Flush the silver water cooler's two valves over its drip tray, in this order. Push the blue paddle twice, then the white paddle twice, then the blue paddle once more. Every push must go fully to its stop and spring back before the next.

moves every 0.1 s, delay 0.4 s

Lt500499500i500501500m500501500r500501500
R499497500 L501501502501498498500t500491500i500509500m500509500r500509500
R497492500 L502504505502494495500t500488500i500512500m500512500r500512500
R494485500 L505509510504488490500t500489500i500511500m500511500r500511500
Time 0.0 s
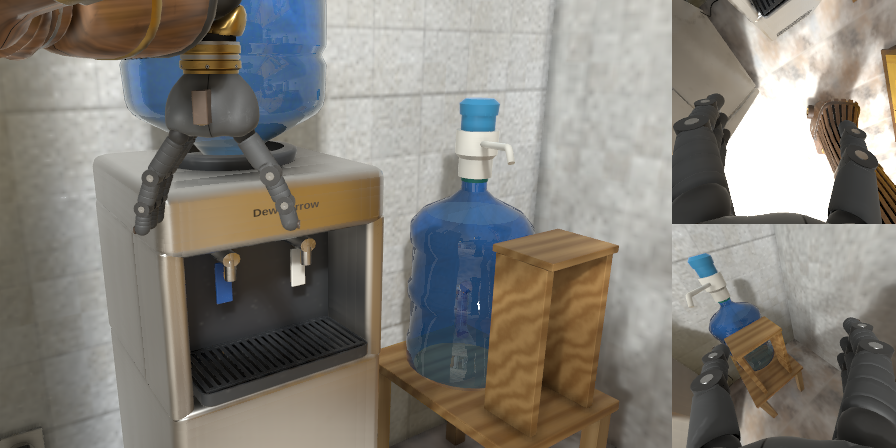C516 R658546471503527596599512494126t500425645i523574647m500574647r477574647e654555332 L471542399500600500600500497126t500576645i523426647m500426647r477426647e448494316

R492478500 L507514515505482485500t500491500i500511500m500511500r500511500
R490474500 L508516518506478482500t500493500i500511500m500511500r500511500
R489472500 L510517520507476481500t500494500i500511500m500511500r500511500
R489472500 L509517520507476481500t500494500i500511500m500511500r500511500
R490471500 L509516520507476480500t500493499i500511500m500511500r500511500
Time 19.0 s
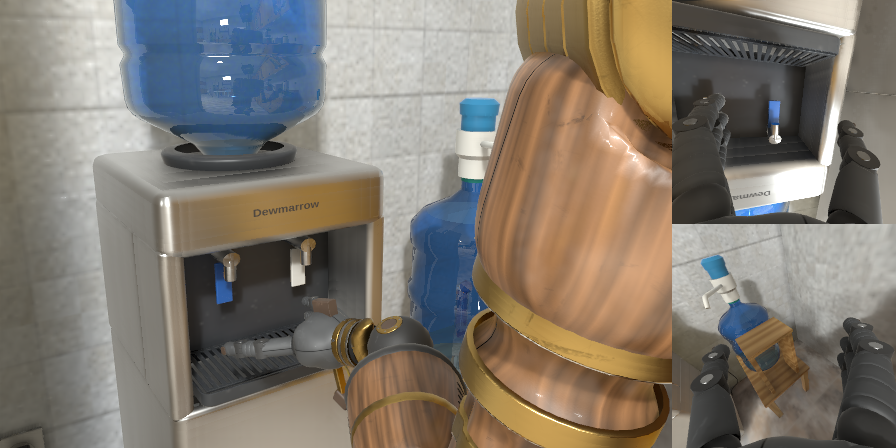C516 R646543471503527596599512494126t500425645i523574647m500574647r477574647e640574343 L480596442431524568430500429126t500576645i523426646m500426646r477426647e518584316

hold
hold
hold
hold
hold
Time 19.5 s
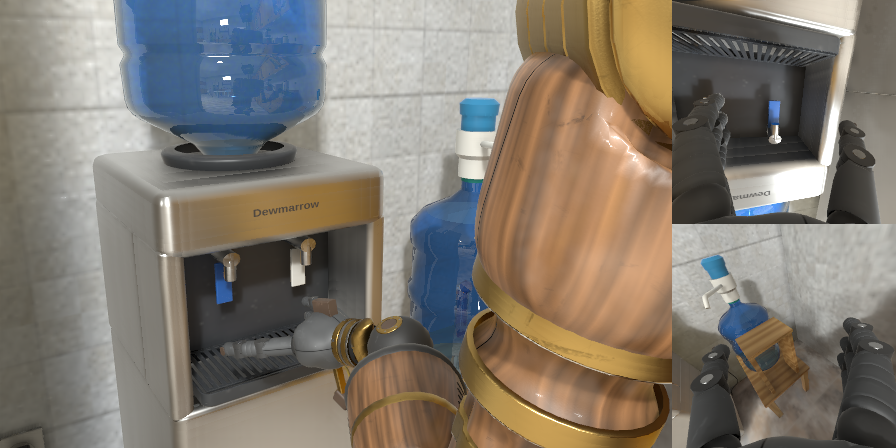C516 R646543471503527596599512494126t500425645i523574647m500574647r477574647e640574343 L480596441431524568430500429126t500576645i523426646m500426646r477426647e518584316

hold
hold
hold
hold
hold
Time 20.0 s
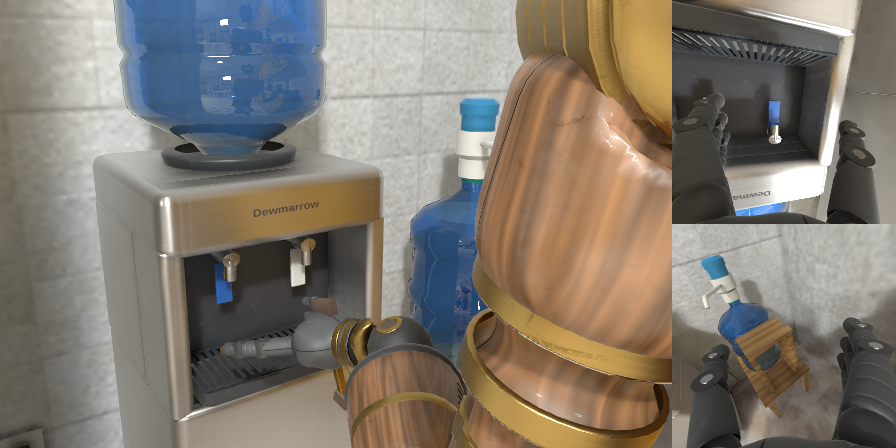C516 R646543471503527596599512494126t500425645i523574647m500574647r477574647e640574343 L480596441431524568430500429126t500576645i523426646m500426646r477426647e518584316

hold
hold
hold
hold
hold
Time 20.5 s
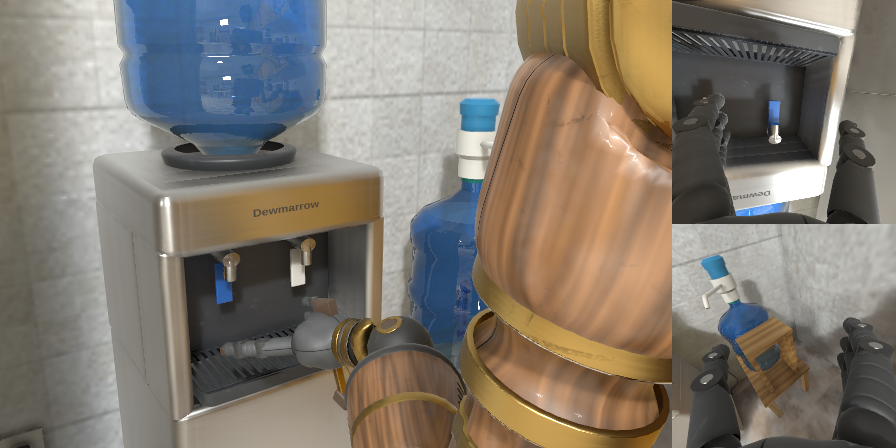C516 R646543471503527596599512494126t500425645i523574647m500574647r477574647e640574343 L480596441431524568430500429126t500576645i523426646m500426646r477426647e518584316

done
